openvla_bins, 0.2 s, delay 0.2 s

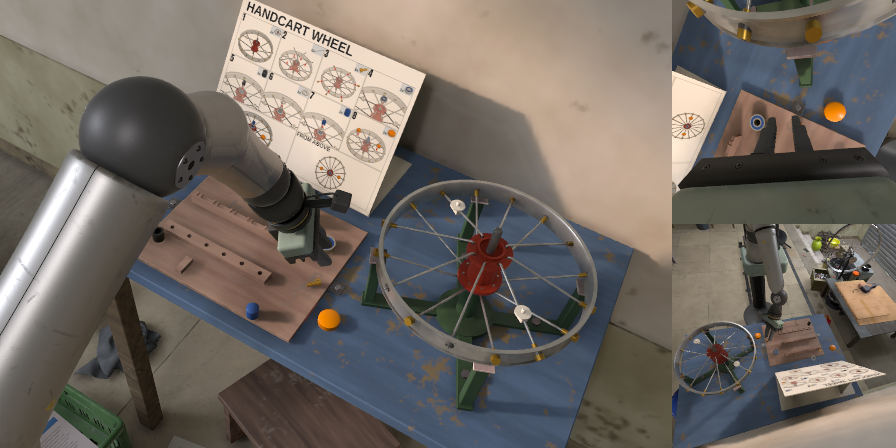R -20 45 1083, 36 48 80, -2 86 -50, 22. Camera 916, 9 -66 -75

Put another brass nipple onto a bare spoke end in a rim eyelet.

125 135 132 116 102 125 50
